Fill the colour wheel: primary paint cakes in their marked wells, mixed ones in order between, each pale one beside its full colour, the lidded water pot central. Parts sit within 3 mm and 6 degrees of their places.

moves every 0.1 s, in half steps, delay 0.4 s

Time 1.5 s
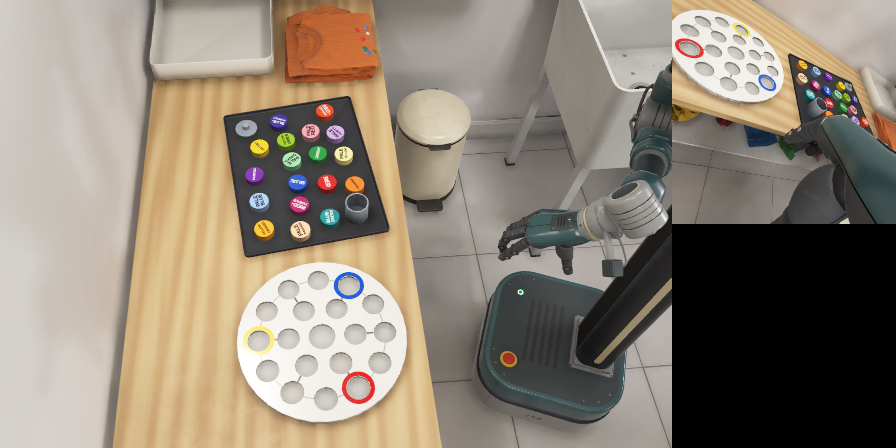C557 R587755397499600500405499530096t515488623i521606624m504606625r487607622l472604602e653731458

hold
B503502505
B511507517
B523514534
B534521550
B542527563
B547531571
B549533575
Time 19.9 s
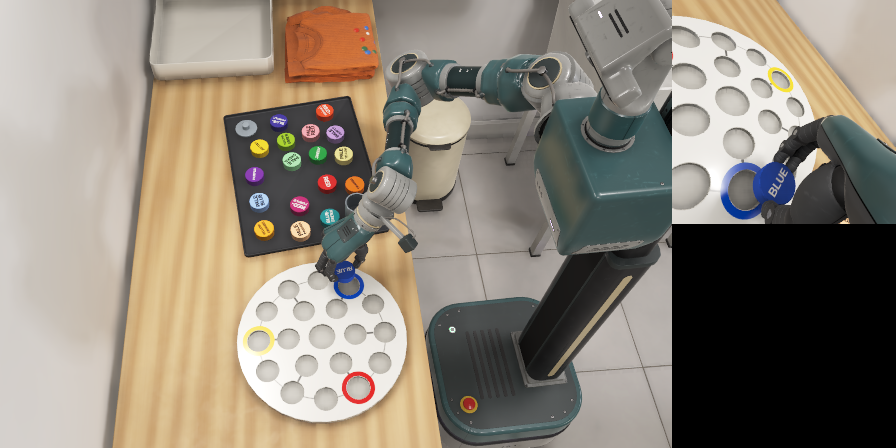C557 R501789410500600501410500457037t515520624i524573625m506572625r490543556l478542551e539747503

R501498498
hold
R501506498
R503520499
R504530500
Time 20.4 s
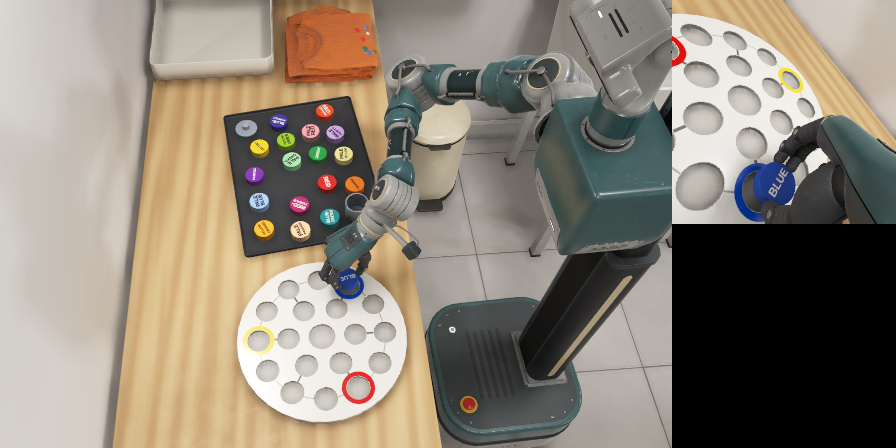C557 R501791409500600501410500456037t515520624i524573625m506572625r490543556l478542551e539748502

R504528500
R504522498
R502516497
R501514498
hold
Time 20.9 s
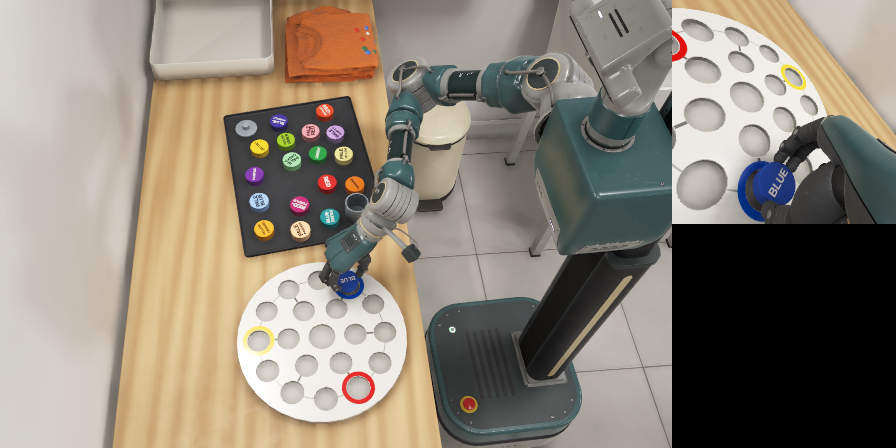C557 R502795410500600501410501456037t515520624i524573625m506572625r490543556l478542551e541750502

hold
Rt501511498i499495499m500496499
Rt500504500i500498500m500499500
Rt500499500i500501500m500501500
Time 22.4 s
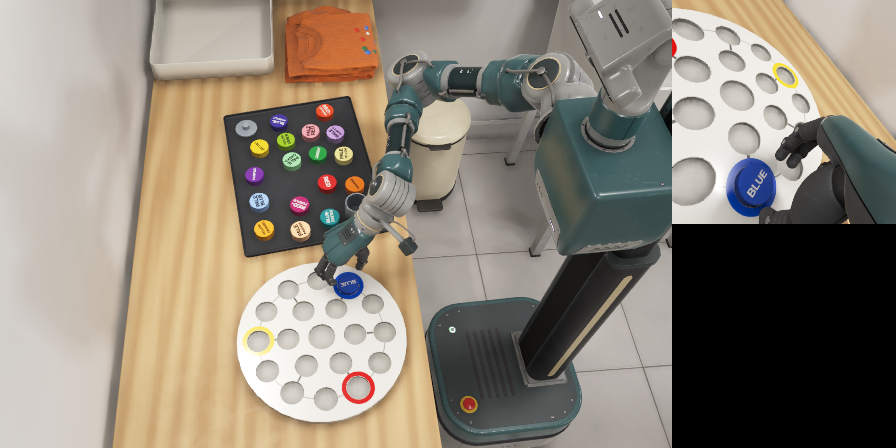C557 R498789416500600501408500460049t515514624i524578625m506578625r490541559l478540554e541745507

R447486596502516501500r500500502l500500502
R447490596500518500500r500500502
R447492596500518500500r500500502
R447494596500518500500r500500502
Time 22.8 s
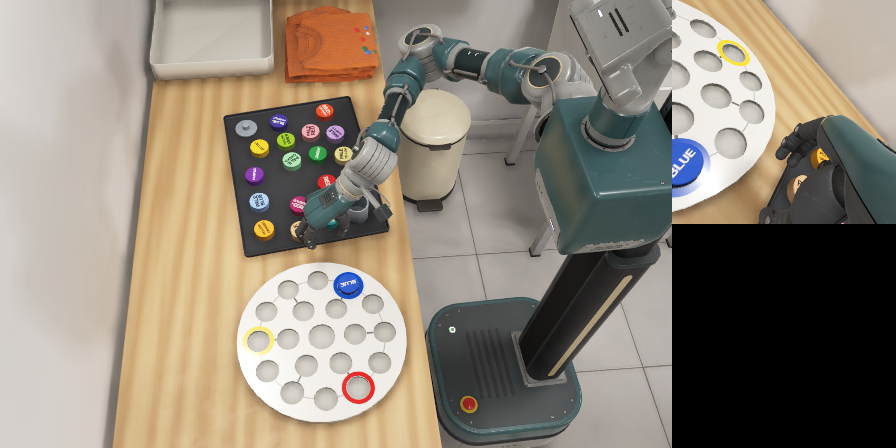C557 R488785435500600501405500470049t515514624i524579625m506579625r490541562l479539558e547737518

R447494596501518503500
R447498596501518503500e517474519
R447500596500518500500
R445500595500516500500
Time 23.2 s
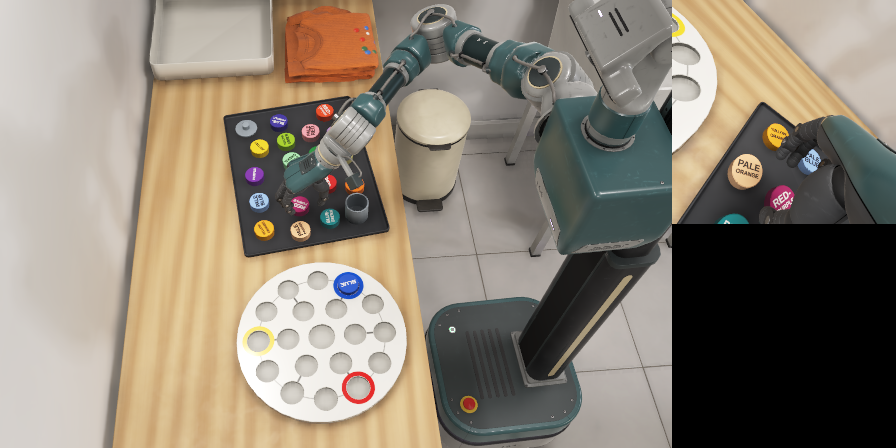C557 R477783455501600500402501482049t515515624i524579625m506579625r490541565l478539560e553731525

R447504596500516500500
R447506596502518501500
R447510596502518501500
R450514591502516501500
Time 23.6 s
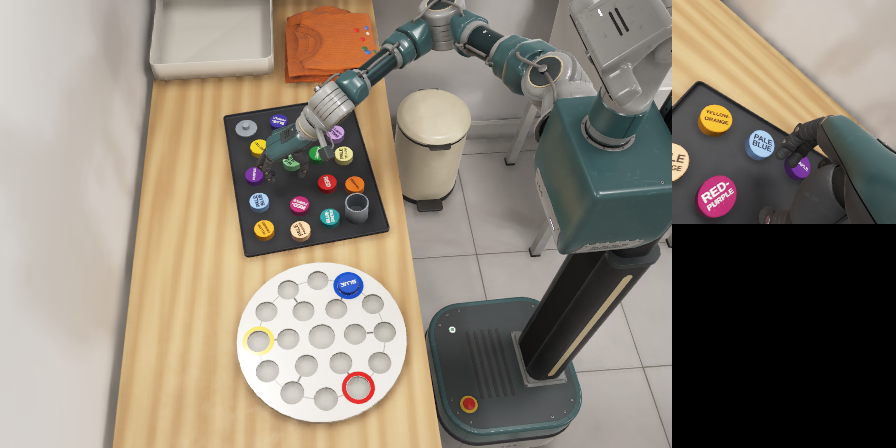C557 R466783474501600500400501494049t515515624i524579625m506579625r490541565l479539560e555726528

R456520581501514503500
R466524563501512503500
R480524539502508501500
R492520518
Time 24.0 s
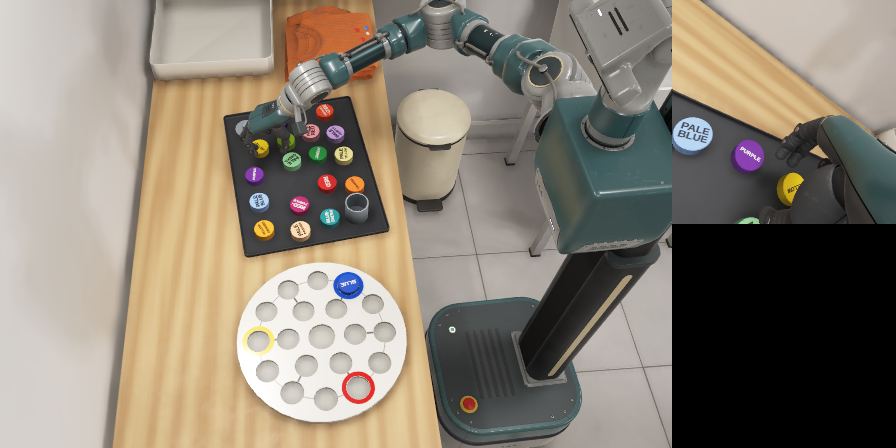C557 R455785494501600500400501506049t515515624i524579625m506579625r490541565l479539560e555726527

R498512503
hold
hold
hold
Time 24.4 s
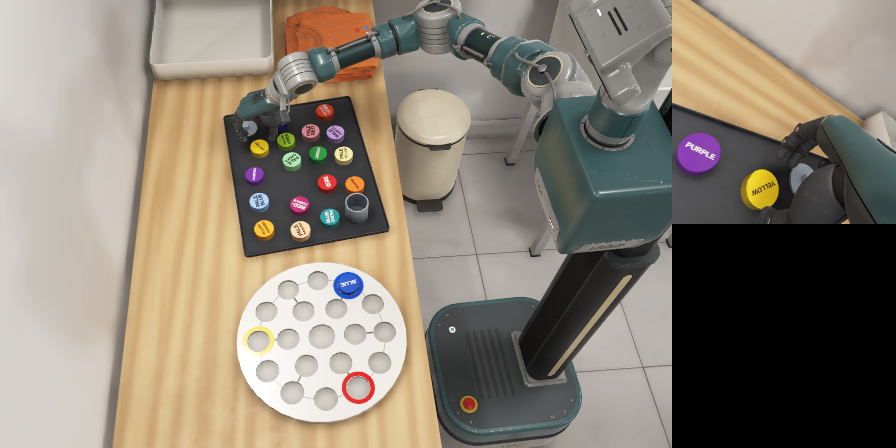C557 R449790504500600500401500512049t515515624i524579625m506579625r490541565l479539560e553728526

R504516498
R504532498
R503538495
R502526497e494506494
R502512497
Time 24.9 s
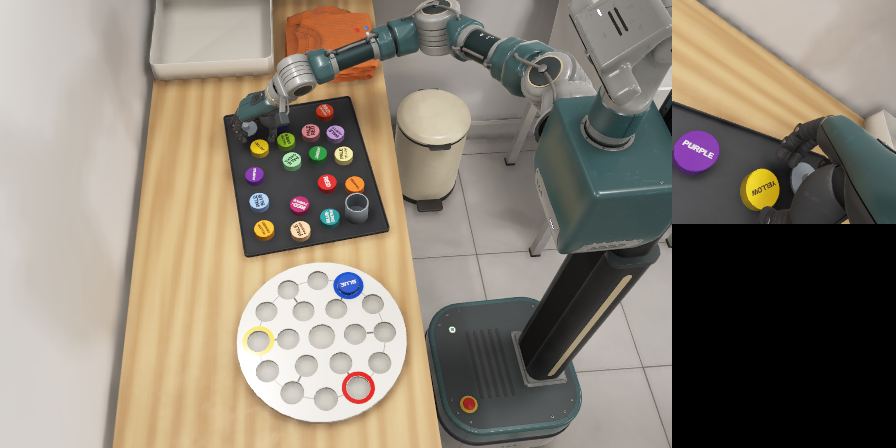C557 R449792504500600501401500512049t515515624i524579625m506579625r490541565l479539560e553729525

R503502499
hold
hold
hold
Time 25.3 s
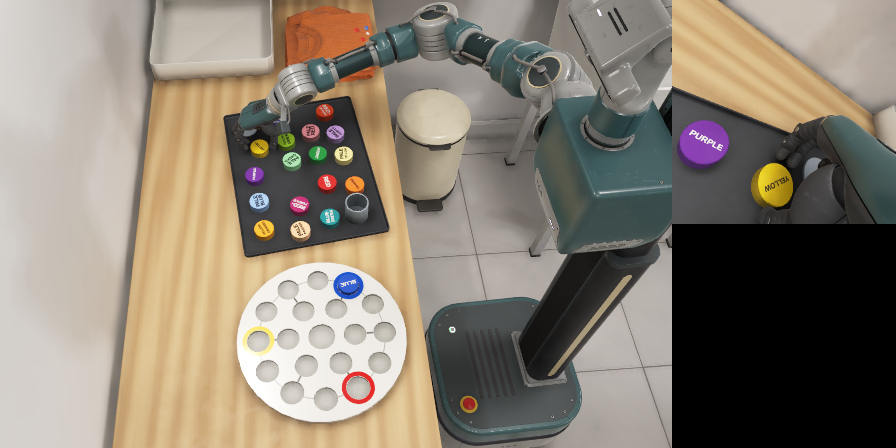C557 R449798503500600501401500511049t515515624i524579625m506579625r490541565l479539560e552731524

R501500498500502500500t500505500i500495500m500496500
hold
R502502497t500505500m500496500
Rt500504500i500496500m500496500
R504502498t500499500i500501500m500496500
R503498499t501500500i500501500m500501500
R503482499t501507499i500498500m500499500l500500499
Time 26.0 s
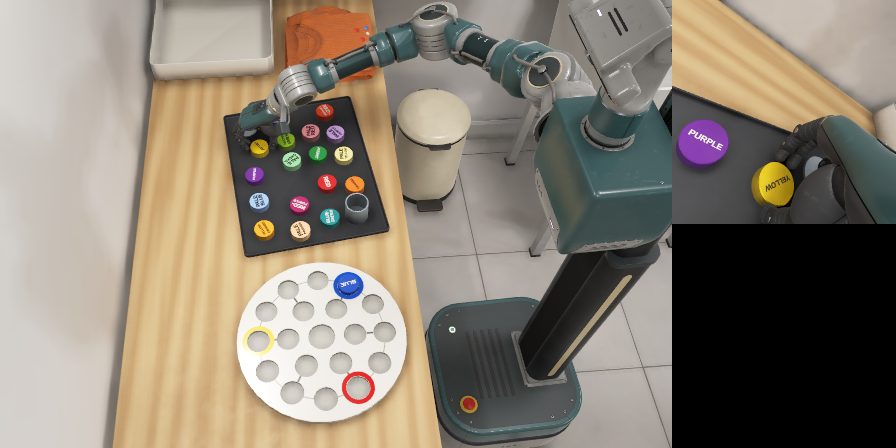C557 R449798503500600501401500512042t515518624i524575625m506575625r490541565l479539560e552731524

R501460494500498500500t501513498i499494499m500497499r500500497l500500497
R503448467499494502500t501514497i499492499m500493498l501500497
R506452437500490500500r500500497
R507460407500488500500t501513497i499491498m500492498r500500497l501501498
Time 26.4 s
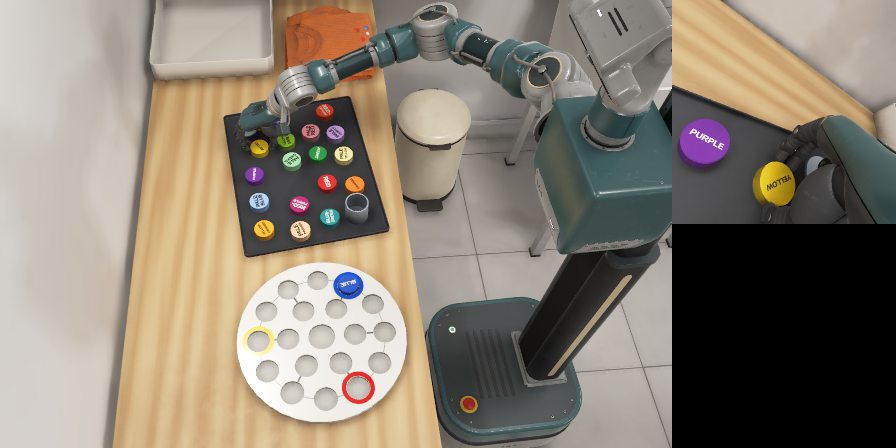C557 R449798503500600501401500512041t515518624i524575625m506574625r490541565l479539560e552731524

R506468388500486500500i499492499l501500498
R507478379500484500500r500500497l500500498
R508482378500482500500m500494499r500500497l500500498e464508470
R510484379500482500500
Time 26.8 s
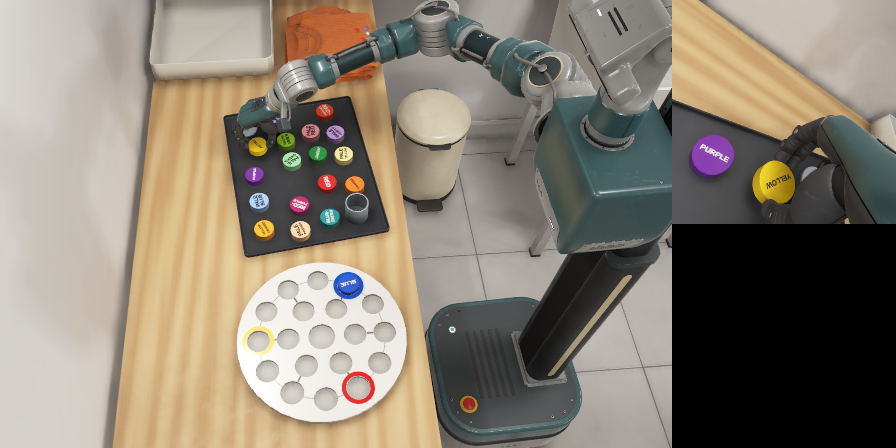C557 R450790496500600501400500508037t515521624i524574625m506573625r490541562l479539557e551729524

R510486379500482500500r500501498l500501498
R510490379498482499500
R508492378498484499500
R507492379500484500500t500514498m500493498r499501499l500501499
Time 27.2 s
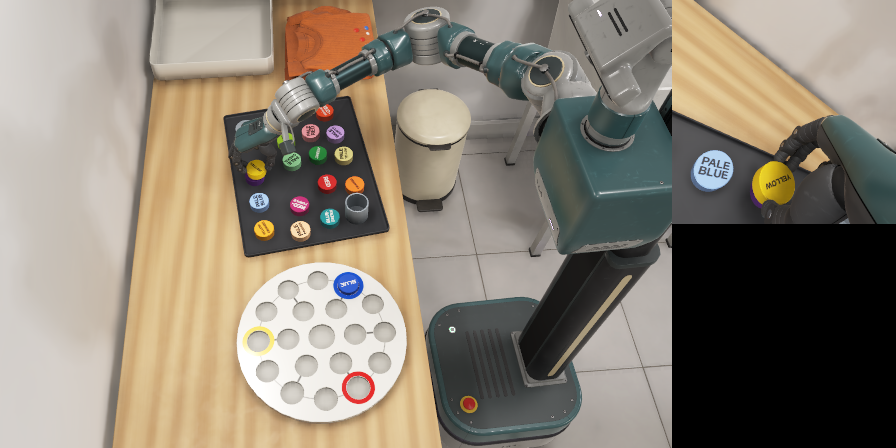C557 R451785472500600501400500496037t515521624i524574625m506573625r490540559l479540554e544731518

R508494378500484500500e456512440
R507496379500482500500e455510435
R509498380500482500500r500501499l500500499e458510432
R507498379499482502500e460512429
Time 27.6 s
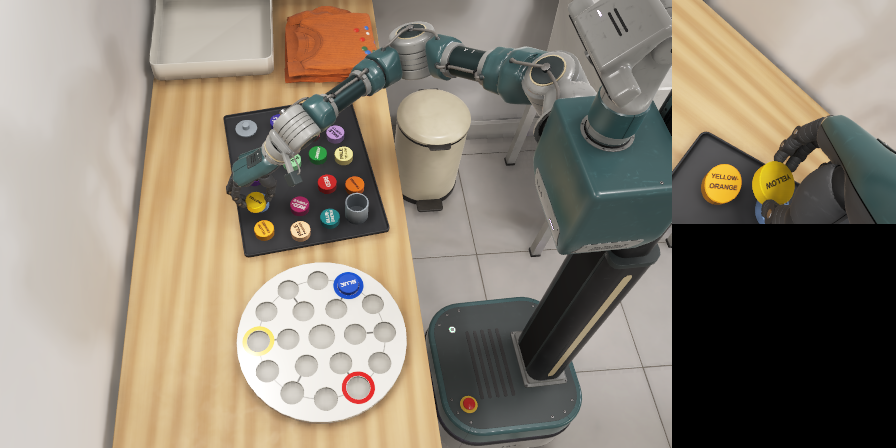C557 R452784448501600500401501485037t515521624i524574625m506573625r490541557l479541552e536735508

R508500378499484502500
R508504378500484500500
R510506379500482500500
R509510380500482500500
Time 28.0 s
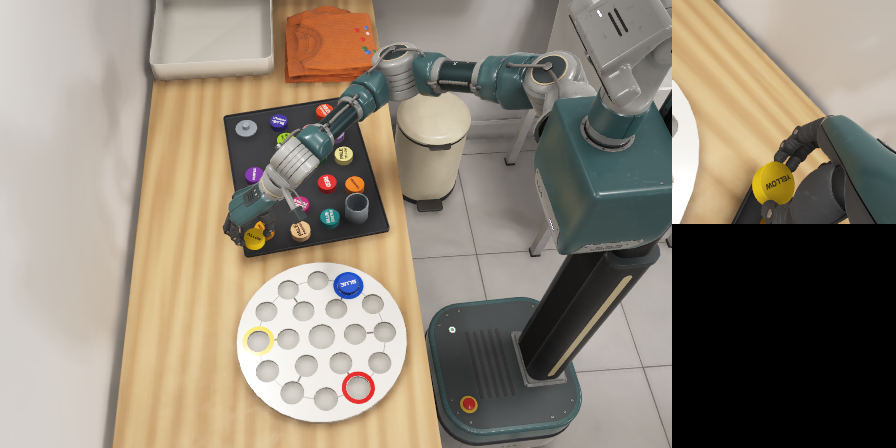C557 R453783424501600501404501473037t515521624i524573625m506573625r490542556l478542551e527737495

R508514382499484502500
R506520397499486502500e482502416
R506522418499488502500
R504522449
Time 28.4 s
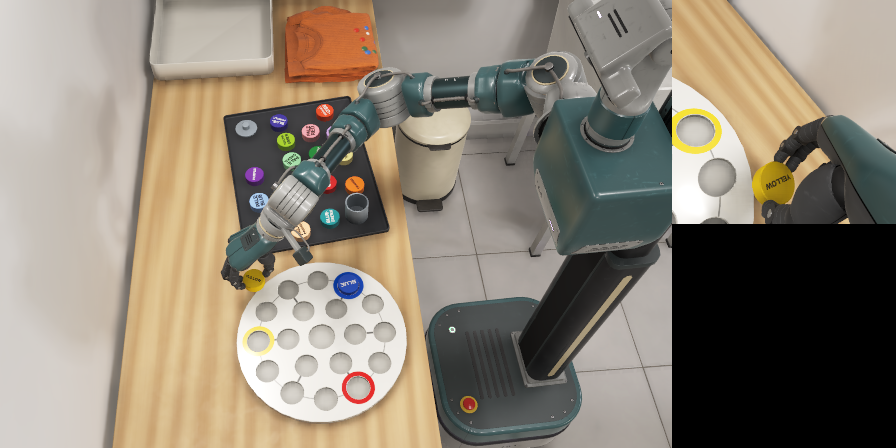C557 R454784400501600501408501461037t515521624i524573625m506573625r490543556l478542551e521740478

R506522473500496500500
R503512490
hold
hold
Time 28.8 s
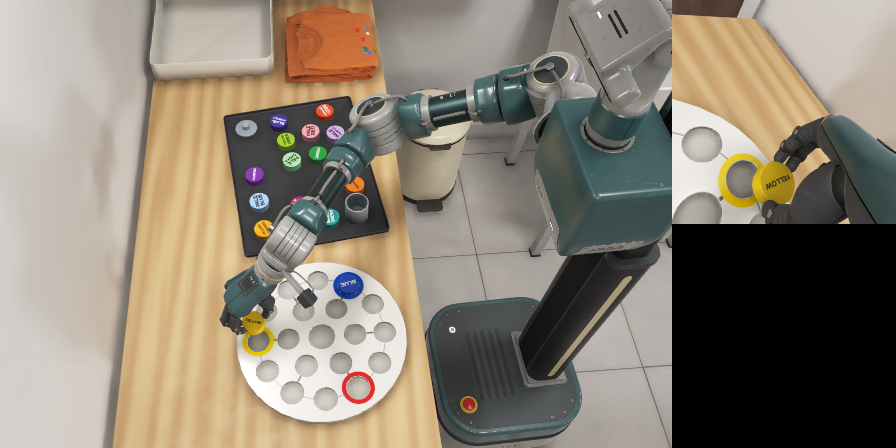C557 R455788380500600501412500453037t515521624i524573625m506573625r490543556l478542551e519741464

hold
R504514500
R504526500
R504532500
R503524499
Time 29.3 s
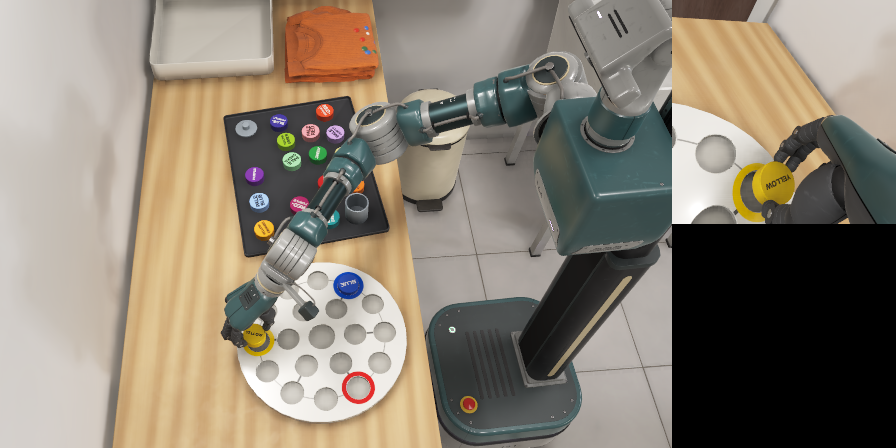C557 R455790379500600501412501452037t515521624i524573625m506573625r490543556l478542551e519741463

R504520498
R504518498
R503516499
Rt502515497m500495499
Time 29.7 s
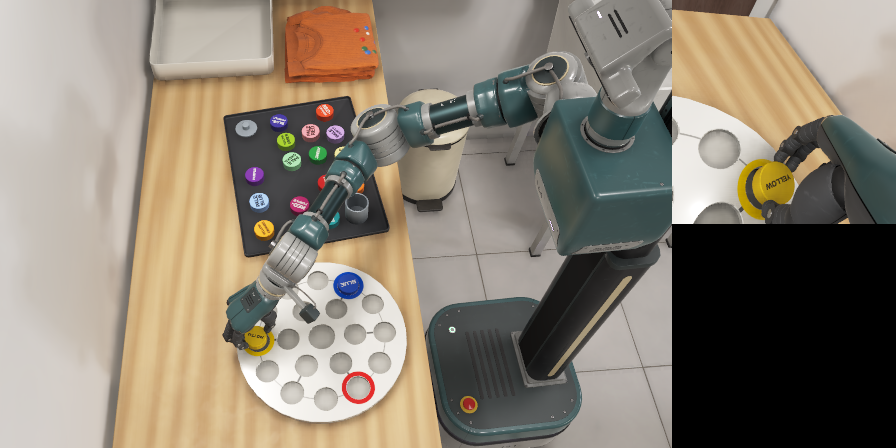C557 R456795379500600501412500452037t515521624i524573625m506573625r490543556l478542551e520744462

hold
hold
R502496501
R502482501
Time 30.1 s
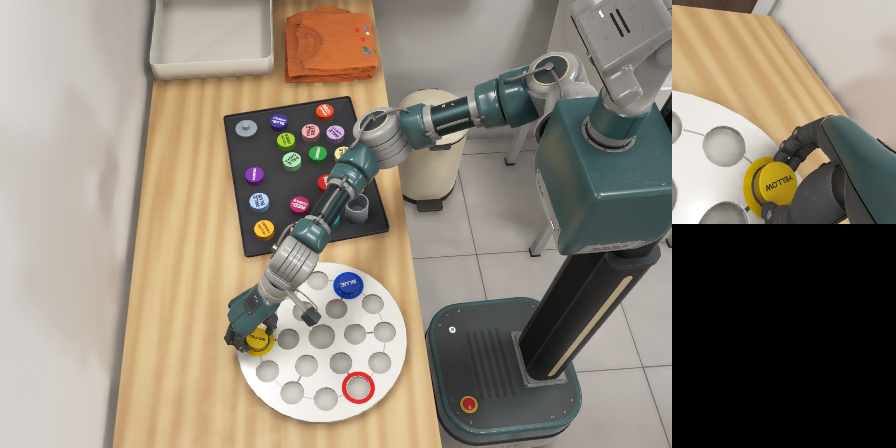C557 R456797378500600500412500452037t515519625i523572625m506572624r490543556l478542551e521744462

R500474500
R503472499
hold
hold
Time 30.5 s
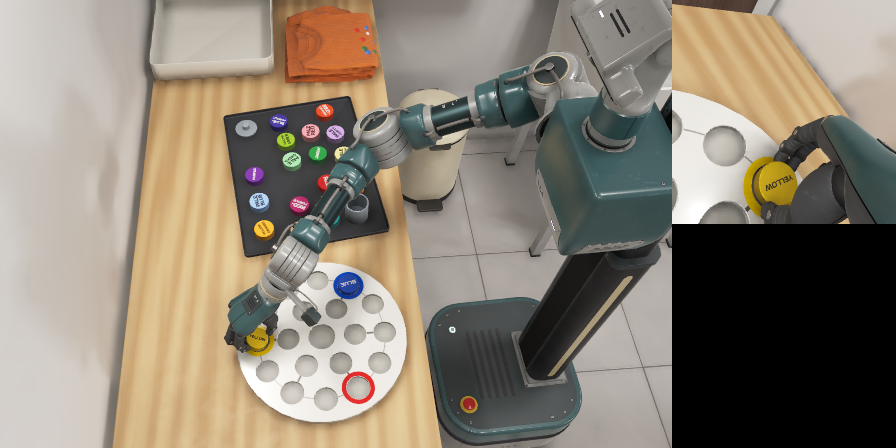C557 R456796379500600501412500452037t515520625i524573625m506572625r490543556l478542551e521744462

hold
hold
hold
hold
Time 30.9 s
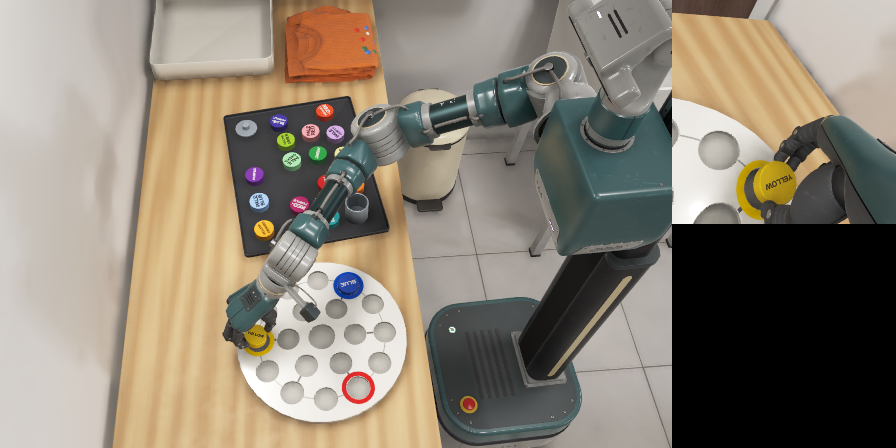C557 R456792379500600501412500452037t515520624i524573625m506572625r490543556l478542551e520743463

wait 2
R504506498
R506514497
R506520497
R504518498
R501516498
R501514498
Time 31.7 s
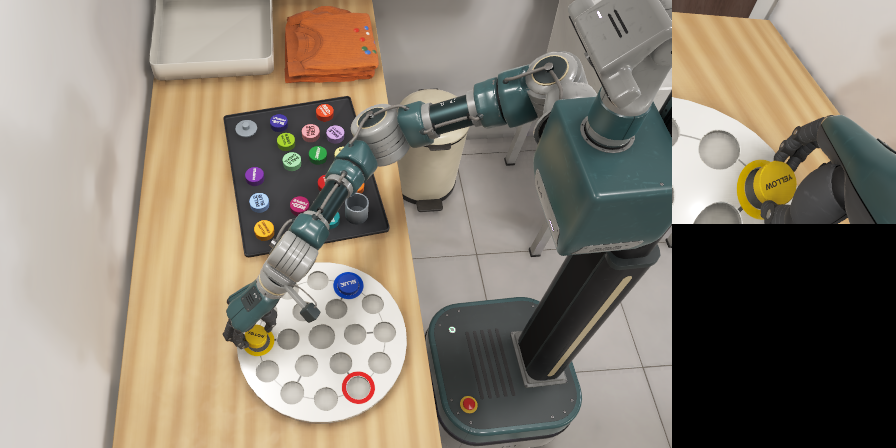C557 R456794379500600501412501452037t515520624i524573625m506572625r490543556l478542551e520743463

R503510499
hold
hold
Rt499515497i500493499
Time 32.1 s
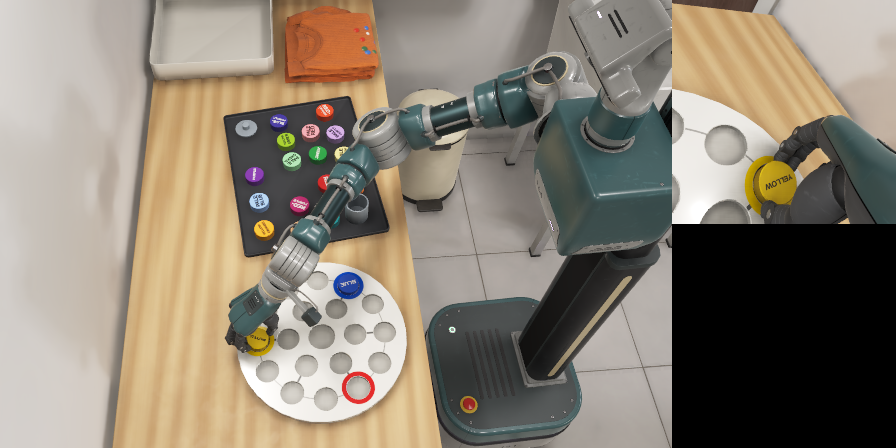C557 R457797378500600501412500452037t516520624i524573625m506572625r490543556l478542551e521745462

Rt499511498i500495499m500496499
Rt500504500i500498500m500499500
R503504499500502500500t500499500i499500500m500501500
Rt500498500i499501500m500501500
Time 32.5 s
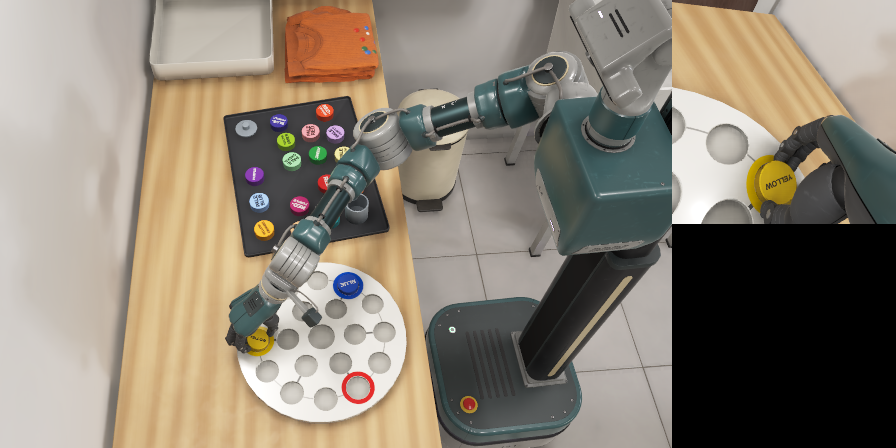C557 R456797378500600500412500452037t516520624i524573625m506572625r490543556l478542551e521745462

Rt501498500i500502500m500502500
R503498499t501498500i500503500m500502500
R503490502t501496500i500505500m500504500
R504472505t500495500i500505500m500504500e492484509
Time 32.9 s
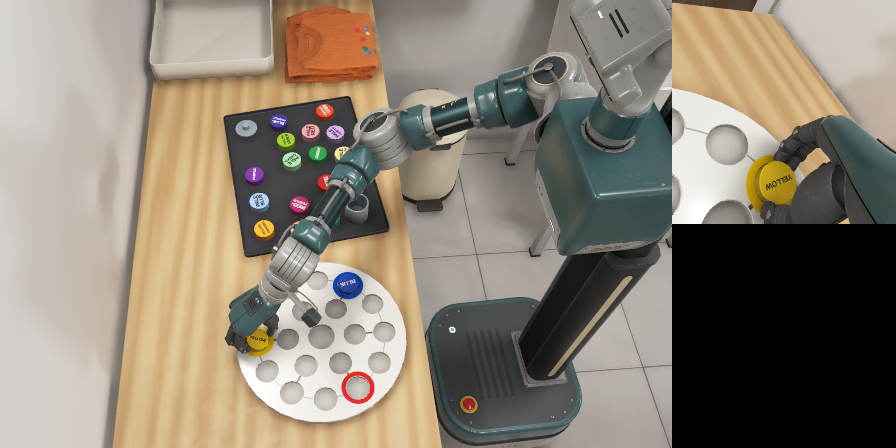C557 R456797378500600500412500453040t515518624i524574626m506574625r490543556l478542551e521745462

R506456513t500498500i500502500r500500503l500499503
R517452539t499500500m500501500r500499504
R528458572r500498507l501498506
R535466599502502501500
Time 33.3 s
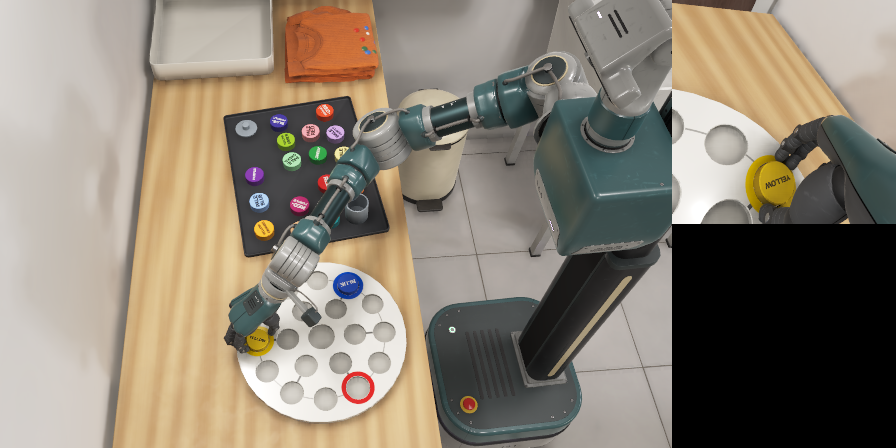C557 R457796379500600500412501453048t516515624i524579626m506578625r490543556l478542551e521744463

R539472608r500501503l500500503
R542480612501502498500r500500502l500500502e536486610
R542484612501502498500r500500502e542482607
R542490612501502498500e549480604
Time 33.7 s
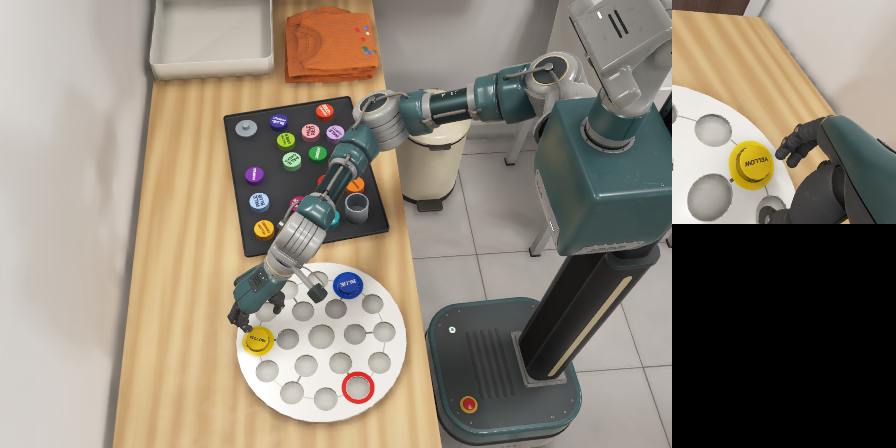C557 R461787391500600500412500453049t515515624i524579626m506579625r490541563l478539557e522742477

R543492610501502498500r500499501l501500501e556478599
R540494611500502500500r500499501
R540496611500502500500
R541498613501502498500
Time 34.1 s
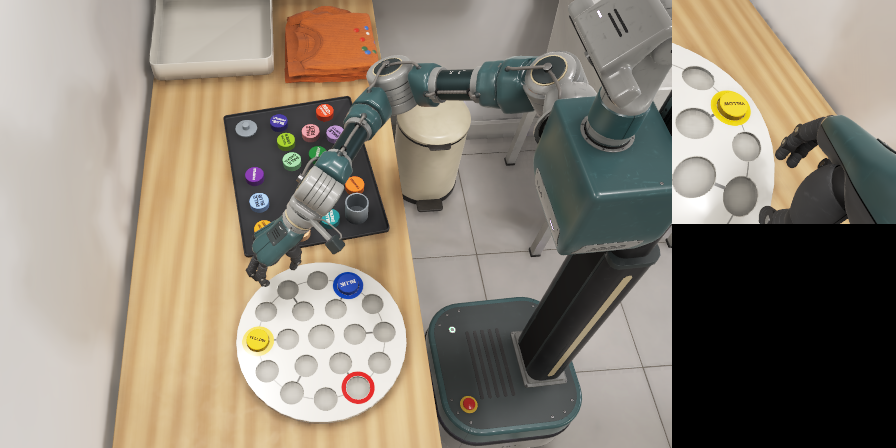C557 R469784414500600501411500455049t515515624i524579626m506579625r490541565l478539559e531739499

R542500612501502498500
R540504611500504500500
R540508611
R540512611
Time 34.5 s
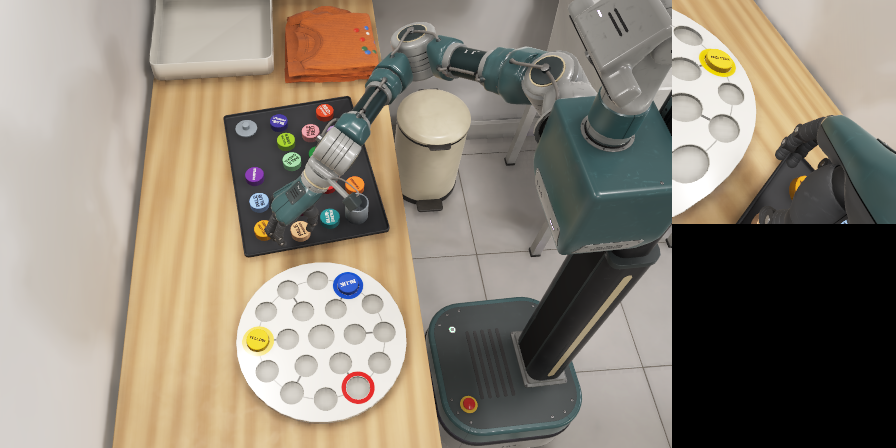C557 R477783437500600501410500456049t515515624i524579626m506579625r490540566l479539559e545733518

R539516608501502498500
R535522592
R528526572
R518526545500502500500
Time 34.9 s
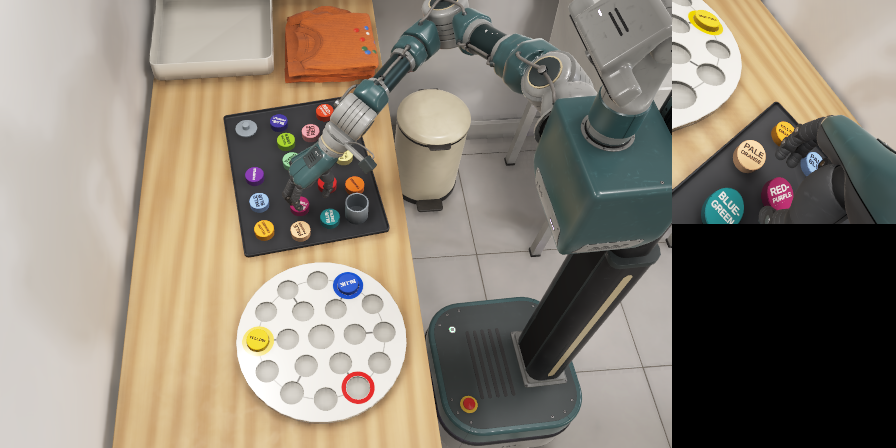C557 R484784460499600500409500458049t515515624i524579626m506579625r490540566l479539559e562724532

R509522524
hold
R502504501
hold
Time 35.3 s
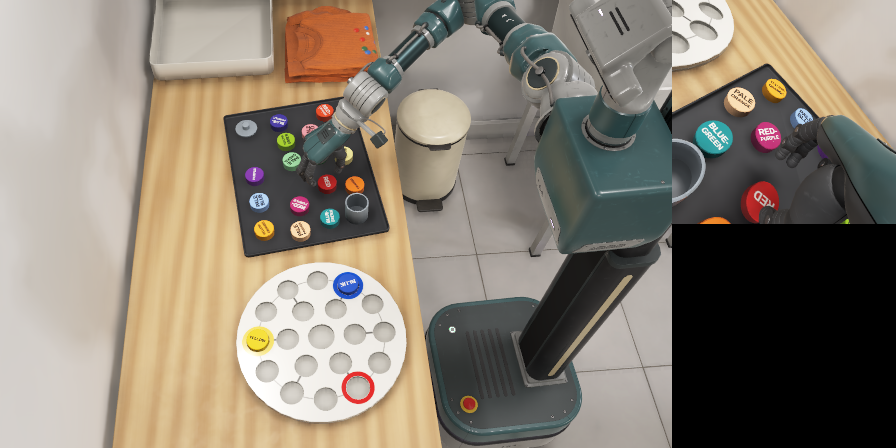C557 R490789476500600500409500459049t515515624i524579626m506579625r490540566l479539559e572716537

hold
R502518497
R503534495
R505538496
R503526499
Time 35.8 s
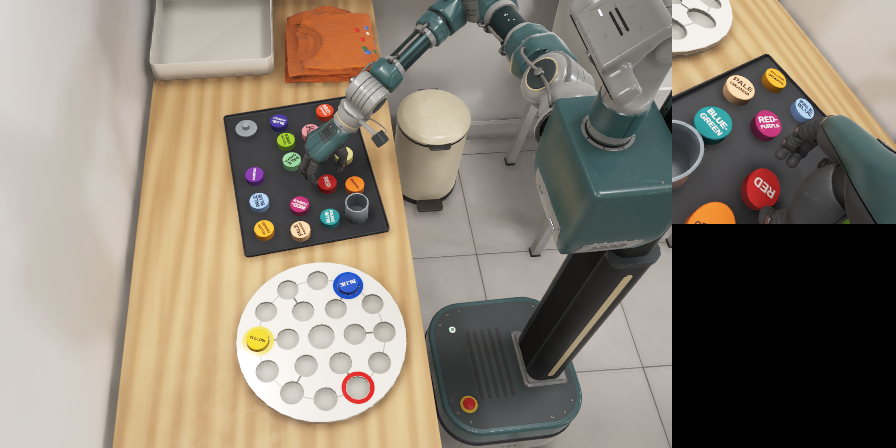C557 R490791477500600500409500459049t515515624i524579626m506579625r490540566l479539559e573716537

R501514498
hold
hold
hold
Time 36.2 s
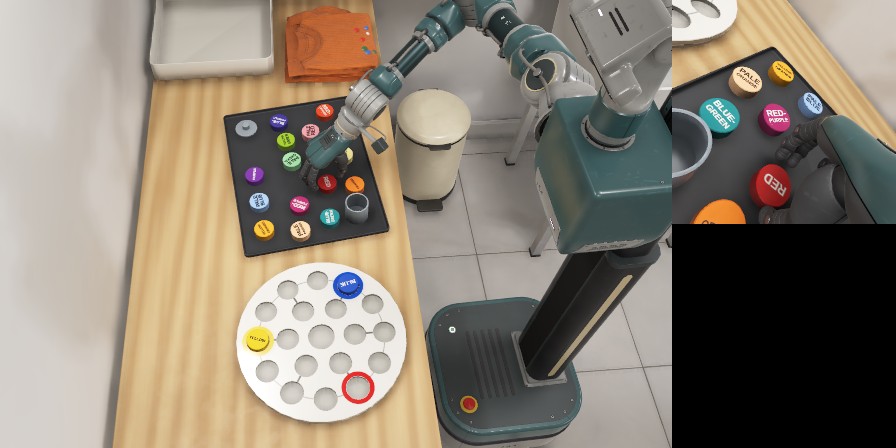C557 R490798477500600500409500459049t515515624i524579626m506579625r490540566l479539559e572719536

R503500499t500505500i500495500m500495500
hold
R503502499t500505500i500495500m500495500
Rt500504500i500494500m500495500
R501502498t500499500i500499500m500498500
R501500498t500505499i500498499m500498499
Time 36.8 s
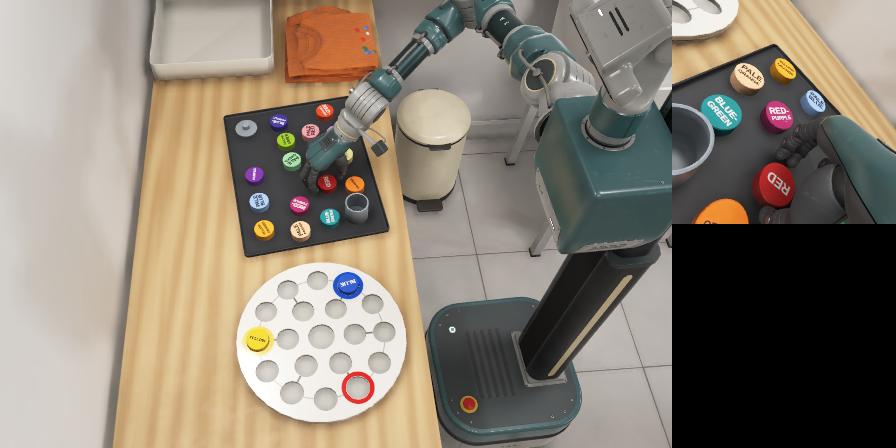C557 R490799477500600500409500459044t515517625i524576626m506576625r490540566l479539559e571719536

R502484497t501512498i499496499m500497499r500500497l500500498
R504462493t501516497i499494499m500495498
R506448469502496501500i499493499m500494498r500500497l501500497
R510448439500494500500t501514497i499491498m500492498r500500497
R513456406500490500500r500500497l501501498e463518484
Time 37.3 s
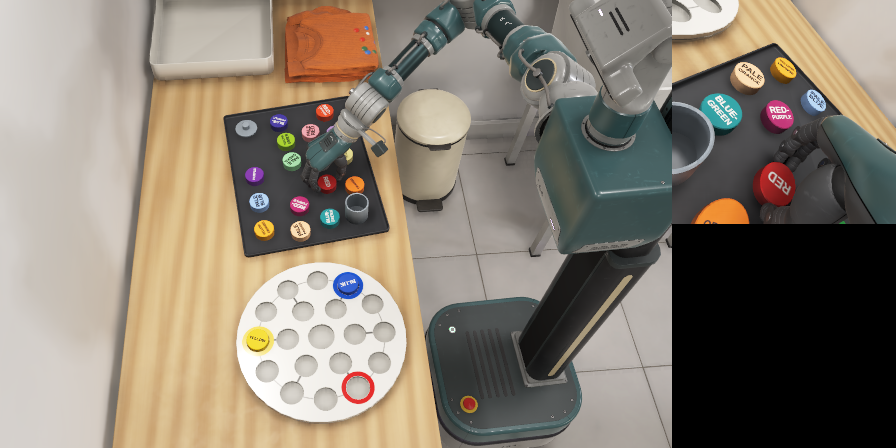C557 R490799477500600500409500459039t515519624i524573625m506573625r490540566l479539559e571719536

R514464391500490500500r500500497l500500498e451528477
R516472380500488500500
R518476381500488500500t501515497i499493499m500494498r500501497l500500498
R518478381500488500500
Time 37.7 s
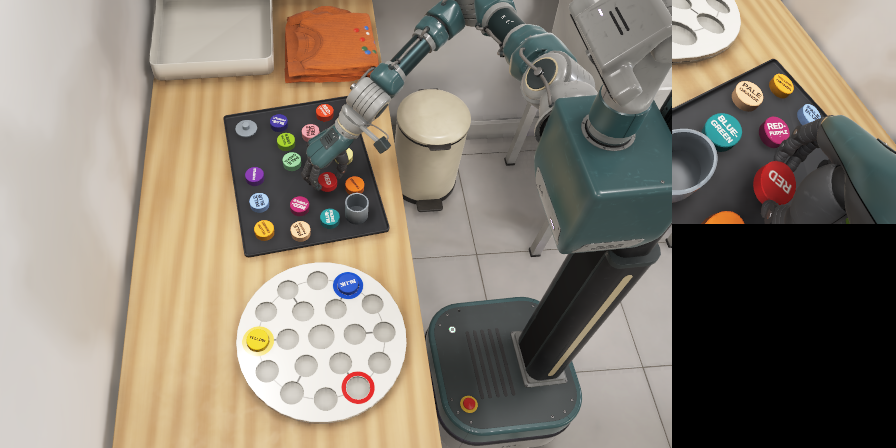C557 R491790469500600500410500457037t515520624i524573625m506572625r490540562l479539556e569719535

R516480380500488500500
R517484378500488500500m500493498r500501498l500501498
R517488378500488500500e427542426
R519490379500488500500e429536418
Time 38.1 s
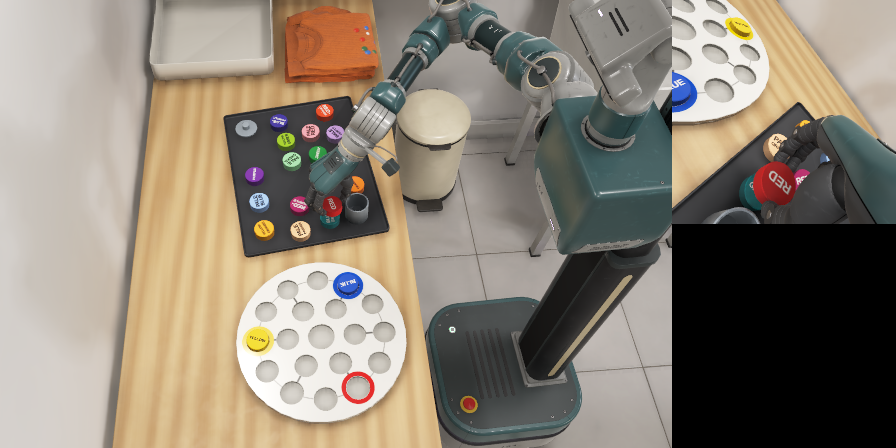C557 R494784446500600501414501450037t515520624i524573625m506572625r490540559l479540553e556729528

R516492380499488502500r499501499l500501499e433534411
R517494378499488502500e439534405
R517496378500488500500e444530401
R517498378500488500500e450526395
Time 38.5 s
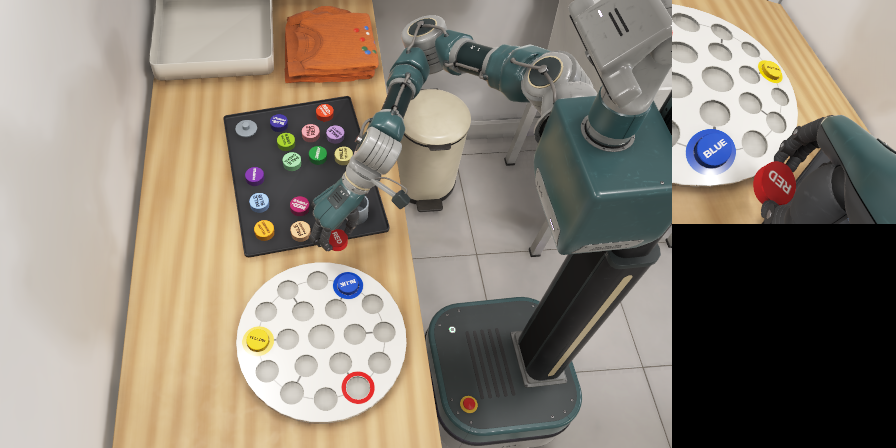C557 R497781422500600501418501443037t515520624i523573625m506572625r490541556l478541551e541738512

R516502380500488500500e457522394
R516504380499490502500e465518392
R516508380499490502500e472514392
R519516379499488502500
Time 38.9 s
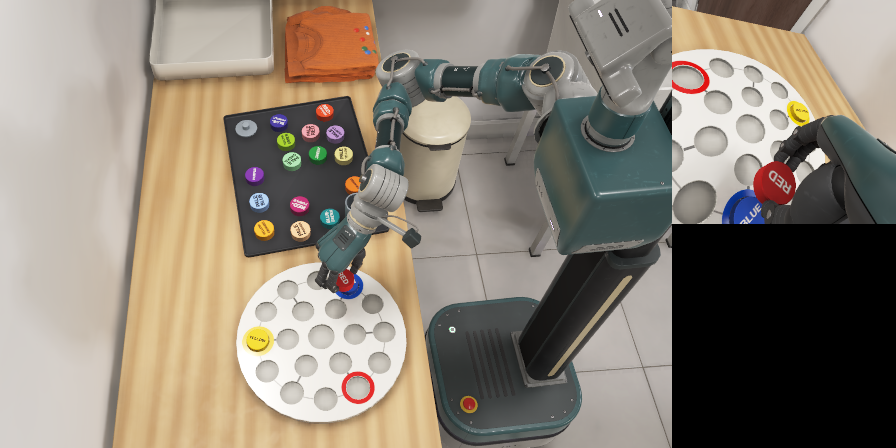C557 R500780397500600501423501436037t515520624i523573625m506572625r490542556l478542551e529744492

R516524384500488500500
R515532402498490499500
R511536425
R508536458499496502500
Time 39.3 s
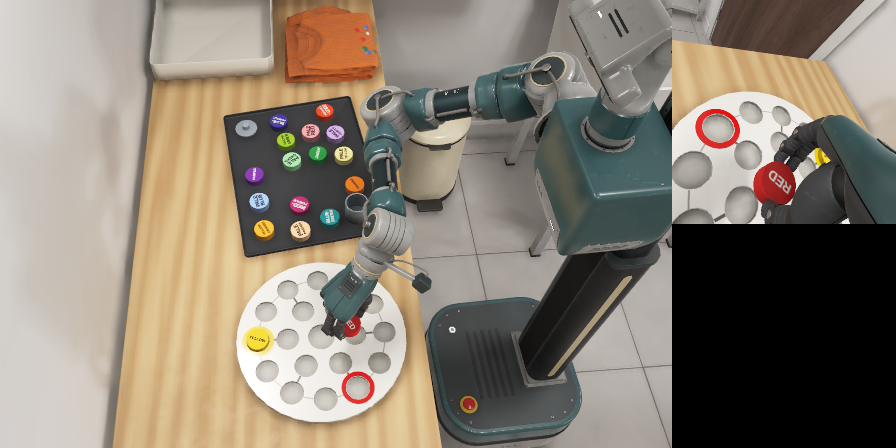C557 R503782373500600501428501430037t515520624i523573625m506572625r490542556l478542551e523747470

R504528481
R503516495
hold
hold
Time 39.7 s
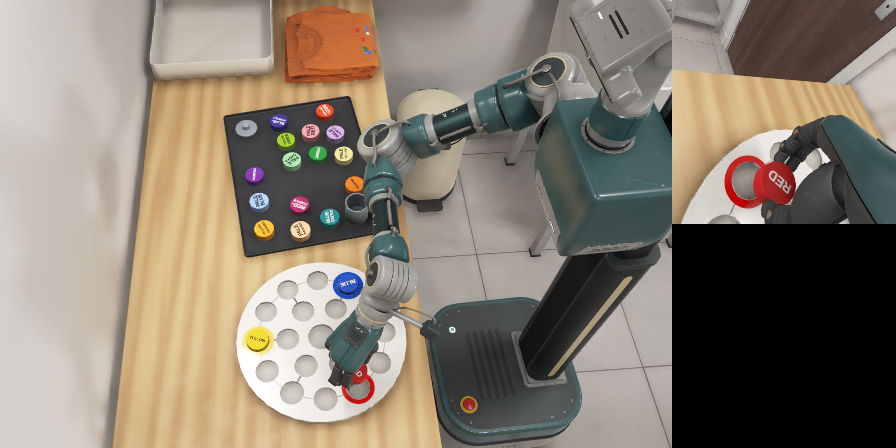C557 R505788355500600501432501426037t515520624i523573625m506572625r490542556l478542551e524750456

hold
R502512501
R503526502
R503530502
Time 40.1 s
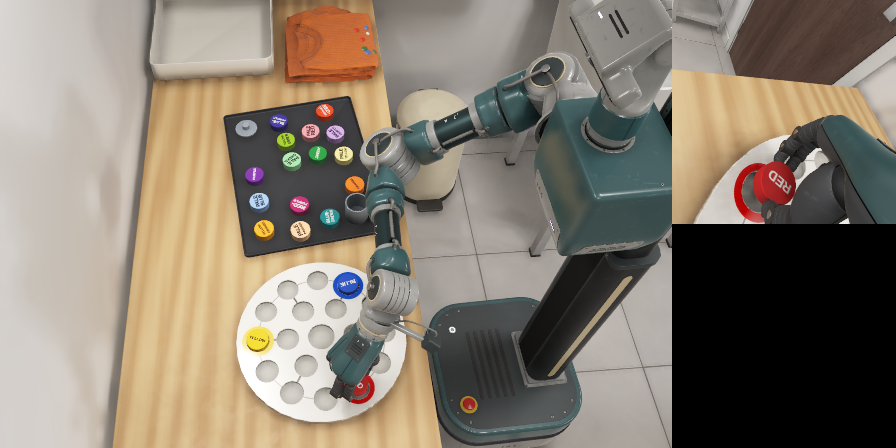C557 R505791354499600501433500426037t515520624i523573625m506572625r490542556l478542551e525751455

R503524502e502504504
R502520501
R500516500
R500512500
Rt499515497i500493499m500495499r500501500
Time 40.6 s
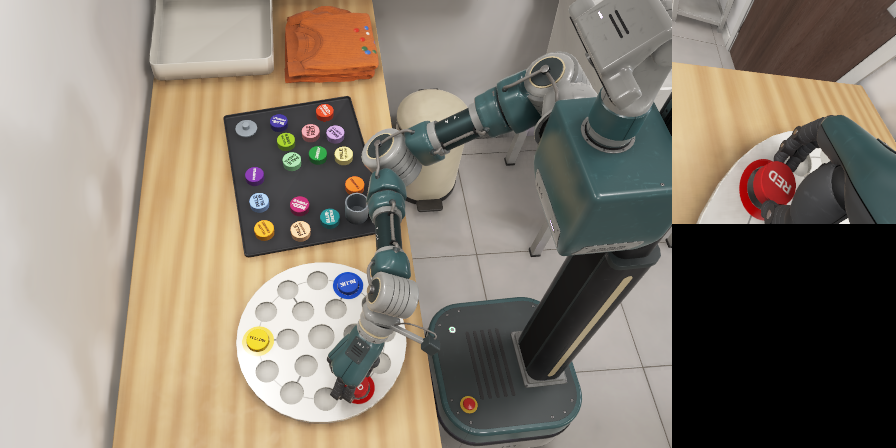C557 R506796354499600501433500426037t515520624i523573625m506572625r490542556l478542551e526753456

hold
hold
hold
Rt499507499i499496499m500497499
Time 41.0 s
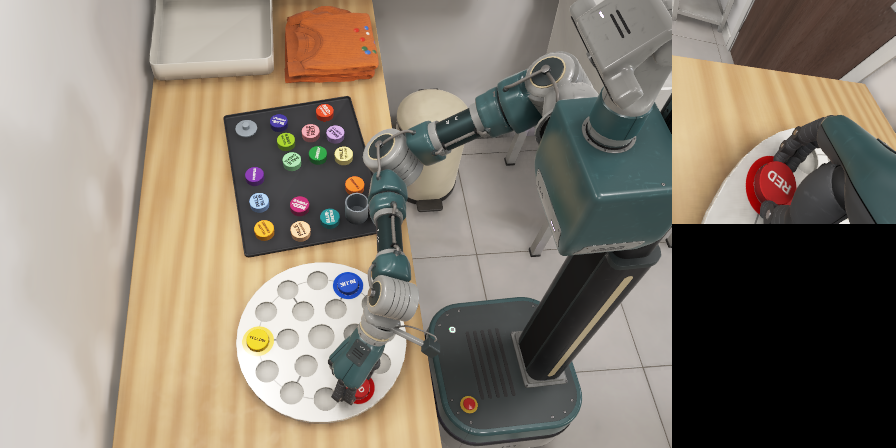C557 R506798354499600501433500426037t516520624i524572625m506572625r490542556l478542551e526753456

Rt501500500i499500500m500499500
Rt500499500i500501500m500501500
Rt500498500i500502500m500502500
R503498499t500498500i500503500m500502500
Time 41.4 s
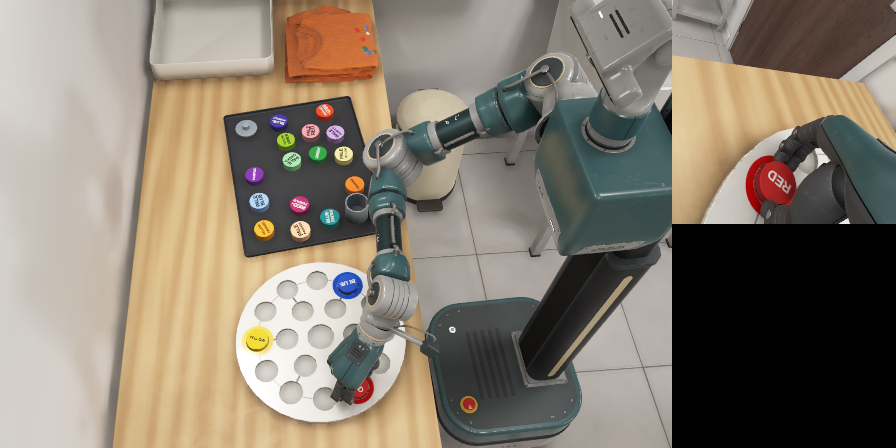C557 R505798354499600501433500426037t516520624i524573625m506572625r490543556l478542551e526754456

R502490501t500497500i500503500m500503500
R501474503t500496500i500505500m500504500
R496458511500502500500t500498500r500498504l500499503
R481452537500506500500i500502500m500502500r500499504
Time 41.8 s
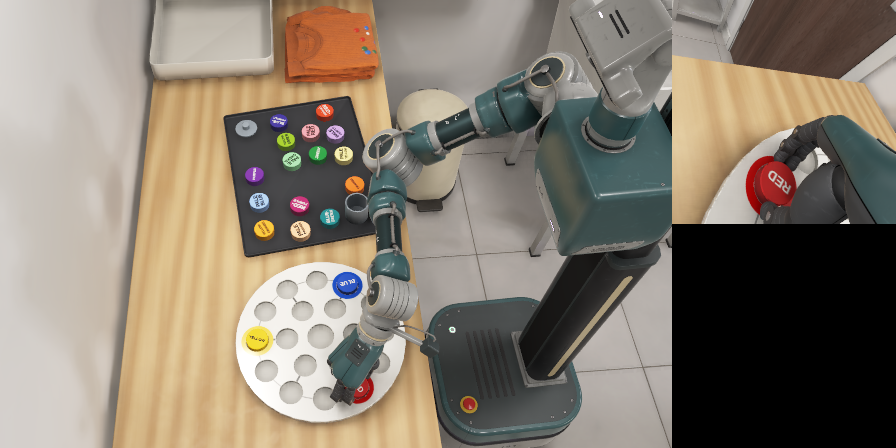C557 R506798354499600501433500426041t516518624i524575625m506574625r490543556l478542551e526753456

R464456567500510500500r500498507l501498506
R450464591500514500500t499500500l500499503
R445474600500516500500r500499505l500500503e498476584
R444480602500516500500r500500502l500500502e504474585
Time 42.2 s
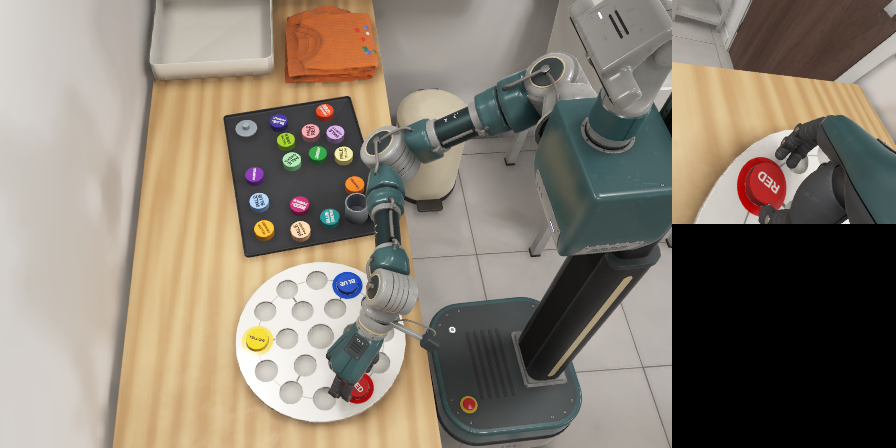C557 R504791357500600501432500427048t516515624i524579625m506578625r490541559l478541553e525751459

R444484602500516500500r500500502e509476584
R443488603502516501500l501500501
R443492603503516499500l501500501
R443494603500516500500
